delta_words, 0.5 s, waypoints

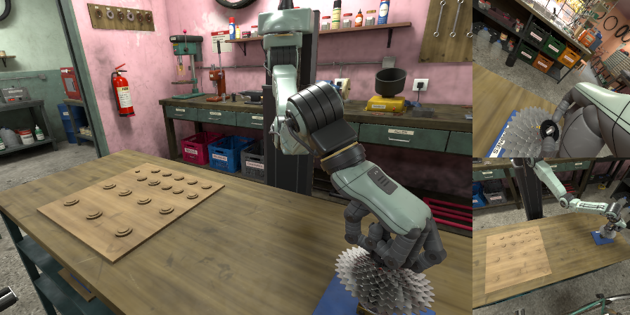R 217 310 315, 1 100 -2, 67 -2 -74, 17, tips 23 31 128, 23 82 131, 8 53 79, -13 49 70. Base. Camera 450, -2 37 93, 100 5 0

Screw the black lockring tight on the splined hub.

R left 1 down 1 away 4 cw 44 close 15t500506498i501491497m500502497r500503497 B500500500
